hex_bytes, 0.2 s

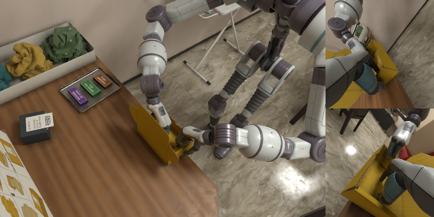R 72 1091 617, -23 95 -20, 65 0 -76, 28, tips 21 25 153, 22 91 155, 9 55 93. L 194 1064 522, -32 90 -28, 64 -1 -77, 14, tips 22 -35 152, 23 -85 154, 9 -54 89. Base. Camera 1895, 8 82 57, 100 -10 0

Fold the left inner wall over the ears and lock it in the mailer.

7DF8027B87F77F2802C388008008008008008008008008008027FA800800800800E7C800800800800800800800800800800800800
